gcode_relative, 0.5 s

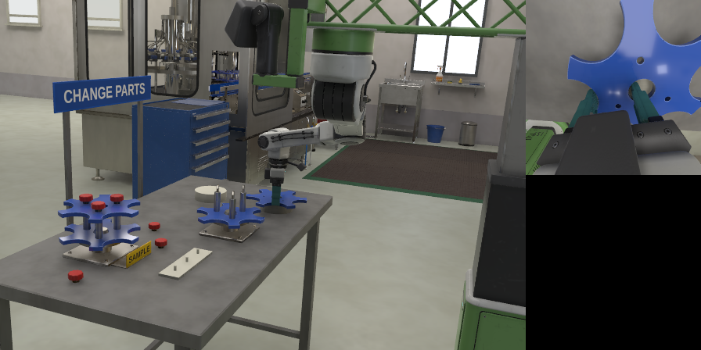R 641 -530 50, 0 1 -100, 29 -96 -1, 59. Base. Camera 60 1253 604, 33 -91 -24, -94 -35 5

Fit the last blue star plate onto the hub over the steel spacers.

G91 G1 X9.9 Y19.0 Z57.9 A0.0 B0.1 C-2.3 S48.9
